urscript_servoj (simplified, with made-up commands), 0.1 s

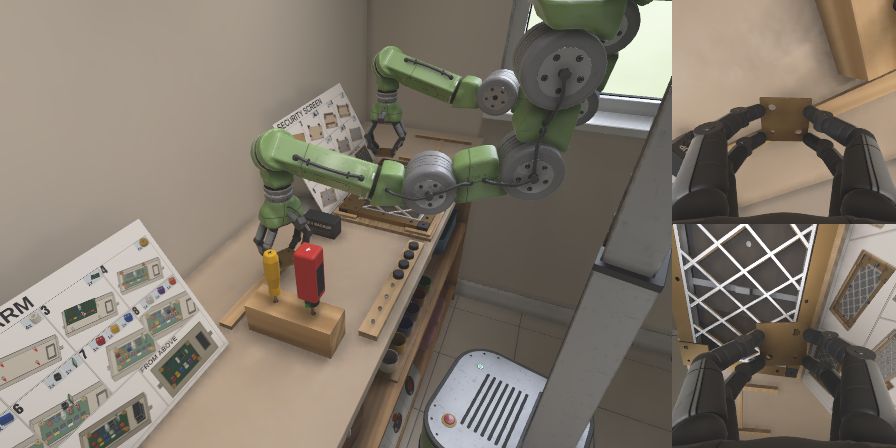R joints -9 7 70 27 48 -132 35, 573 -117 130, 0 0 -100, 92 39 0, 42, tips 18 -29 146, 18 29 146, -18 29 146, -18 -31 147. L joints 26 1 59 45 132 132 0, 508 405 80, 0 0 -100, 28 96 1, 41, tips 18 29 146, 18 -29 147, -18 -29 147, -18 32 146. Torso joints 783. Base. Camera -66 928 676, 52 -64 -56, -79 -61 -3
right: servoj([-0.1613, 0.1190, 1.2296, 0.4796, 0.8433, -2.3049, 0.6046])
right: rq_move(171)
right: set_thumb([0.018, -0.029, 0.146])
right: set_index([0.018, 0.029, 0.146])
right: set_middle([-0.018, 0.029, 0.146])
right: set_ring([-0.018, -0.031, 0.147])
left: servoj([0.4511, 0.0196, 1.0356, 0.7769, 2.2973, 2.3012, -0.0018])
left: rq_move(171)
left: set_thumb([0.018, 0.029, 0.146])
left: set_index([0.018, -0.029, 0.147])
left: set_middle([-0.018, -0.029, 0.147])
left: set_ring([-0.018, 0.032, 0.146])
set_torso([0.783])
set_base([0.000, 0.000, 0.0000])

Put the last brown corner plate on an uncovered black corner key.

right: servoj([-0.1612, 0.1180, 1.2302, 0.4805, 0.8433, -2.3045, 0.6043])
right: rq_move(200)
right: set_thumb([0.018, -0.015, 0.142])
right: set_index([0.018, 0.008, 0.140])
right: set_middle([-0.018, 0.007, 0.139])
right: set_ring([-0.018, -0.007, 0.139])
left: servoj([0.4190, -0.0681, 1.1184, 0.7936, 2.2799, 2.3376, -0.1490])
left: rq_move(200)
left: set_thumb([0.018, 0.013, 0.142])
left: set_index([0.018, -0.005, 0.139])
left: set_middle([-0.018, -0.005, 0.140])
left: set_ring([-0.018, 0.007, 0.139])
set_base([0.000, 0.000, 0.0002])
